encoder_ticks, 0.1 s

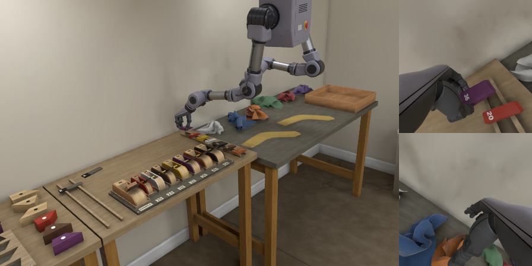R joints -29 -4 127 158 57 -161, 330 -196 1021, 7 -13 -99, 94 -32 11, 96, tips 15 -12 123, 26 105 124, 5 106 125, -16 106 122, -40 102 103. L joints 3 0 79 -1 -44 -5, 500 279 923, 3 7 -100, -100 7 -3, 29, tips 14 -25 124, 22 -69 125, 5 -69 125, -12 -42 57, -28 -40 52. Torso joints 787. Base. Camera -700 1820 1698, 53 -75 -39, -83 -55 -6
1714,2003,3490,3845,2702,220,96,15,-12,123,26,105,124,5,106,125,-16,106,122,-40,102,103,2085,2051,2946,2040,1553,1989,29,14,-25,124,22,-69,125,5,-69,125,-12,-42,57,-28,-40,52,787,0,0,2048

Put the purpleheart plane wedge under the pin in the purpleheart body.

1714,2003,3490,3844,2701,220,96,15,-12,123,26,105,124,5,106,125,-16,106,122,-40,102,103,2015,2057,3018,1897,1553,2142,14,23,-75,97,20,-41,114,5,-44,113,-12,-42,56,-27,-40,52,787,0,0,2048
